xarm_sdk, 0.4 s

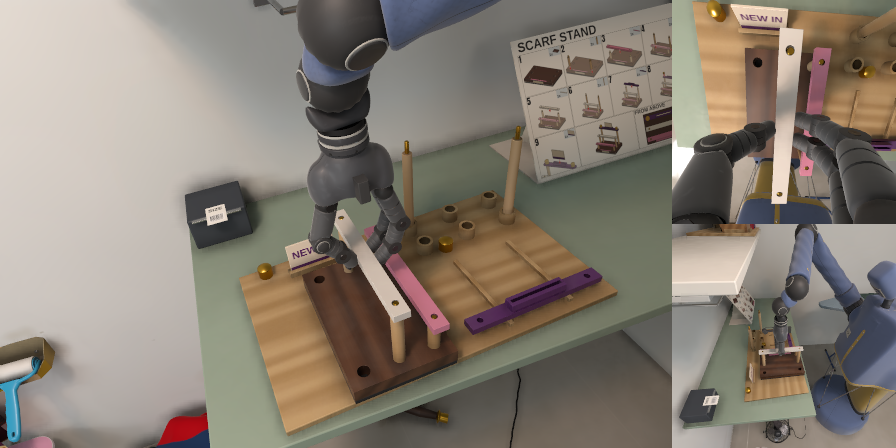R 583 127 160, 2 -4 -100, 16 -99 4, 18, tips 0 -21 176, 15 20 178, -15 20 178. Base. Camera 90 203 607, 78 -7 -62, -19 -97 -12
arm.set_servo_cartesian([583.2, 126.7, 160.0, 177.6, -0.8, 9.3])
arm.set_gripper_position(103)
arm.move_thumb(0.0, -20.7, 175.9)
arm.move_index(15.2, 20.3, 177.8)
arm.move_middle(-15.2, 20.2, 177.6)
base.move(0.0, 0.0, 0.0)

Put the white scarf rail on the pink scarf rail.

arm.set_servo_cartesian([583.0, 126.3, 162.6, 177.6, -0.7, 9.3])
arm.set_gripper_position(151)
arm.move_thumb(0.0, -25.7, 176.1)
arm.move_index(15.2, 25.2, 178.1)
arm.move_middle(-15.2, 25.1, 177.8)
base.move(-0.1, 0.0, 0.0)
